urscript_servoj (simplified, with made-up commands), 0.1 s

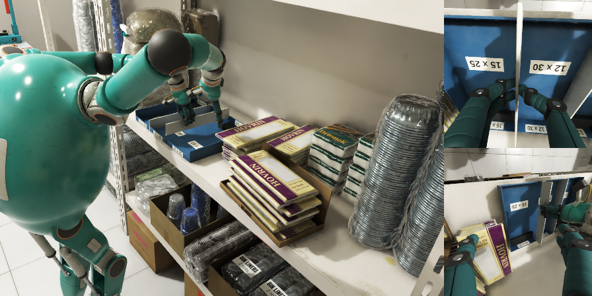R joints 52 136 -44 131 137 -42 -56, 359 -354 1068, 39 30 -87, 31 85 43, 126, tips 0 -76 145, 12 74 147, -12 74 146. L joints 98 7 -65 71 68 -87 -29, 468 -183 930, 20 -13 -97, 36 93 -5, 0, tips 0 7 145, 12 -8 146, -12 -8 146. Torso joints 463. Base. Camera -595 -968 1564, 75 43 -50, 52 -85 5
right: servoj([0.9091, 2.3681, -0.7644, 2.2831, 2.3854, -0.7358, -0.9785])
right: rq_move(0)
right: set_thumb([0.000, -0.076, 0.145])
right: set_index([0.012, 0.074, 0.147])
right: set_middle([-0.012, 0.074, 0.146])
left: servoj([1.7125, 0.1140, -1.1366, 1.2366, 1.1943, -1.5184, -0.5026])
left: rq_move(255)
left: set_thumb([0.000, 0.007, 0.145])
left: set_index([0.012, -0.008, 0.146])
left: set_middle([-0.012, -0.008, 0.146])
set_torso([0.463])
set_base([0.000, 0.000, 0.0000])

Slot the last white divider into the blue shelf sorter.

right: set_thumb([0.000, -0.075, 0.146])
right: set_middle([-0.012, 0.074, 0.147])
left: servoj([1.7044, 0.1122, -1.1424, 1.2370, 1.1872, -1.5109, -0.5014])
left: set_thumb([0.000, -0.020, 0.128])
left: set_index([0.012, 0.014, 0.134])
left: set_middle([-0.012, 0.015, 0.133])
